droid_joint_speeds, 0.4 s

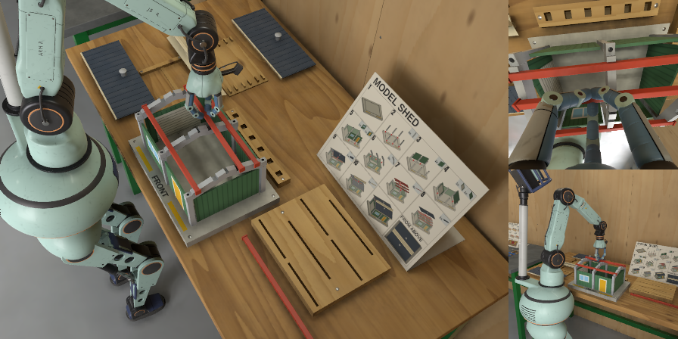R joints 22 3 121 -1 50 104, 330 -146 180, -4 -5 -100, -57 -82 6, 6, tips 0 -10 143, 6 -1 145, -15 7 146. Torso joints 285. Base. Camera -35 -1023 1218, 30 51 -81, 87 -50 0

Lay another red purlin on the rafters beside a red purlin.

[0.09, -0.26, 0.36, 0.31, -0.49, -0.31, 1.00, 0.000, -0.015, 0.010, 0.016, 0.011, 0.019, -0.019, 0.007, 0.016, 0.000, 0.000, 0.000, 0.000]
